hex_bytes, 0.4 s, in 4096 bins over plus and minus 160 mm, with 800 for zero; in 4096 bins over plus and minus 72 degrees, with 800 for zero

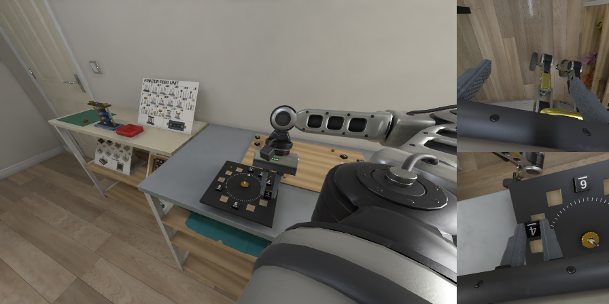R 116 343 298, -11 94 -32, -93 1 36, 21. L -425 111 -88, 0 100 0, 66 0 75, 110. Base. Head -49 34. Camera 428, 0 57 83, 100 0 0

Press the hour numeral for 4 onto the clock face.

8248428517F580480BFFF800800800800800800000800800800800800
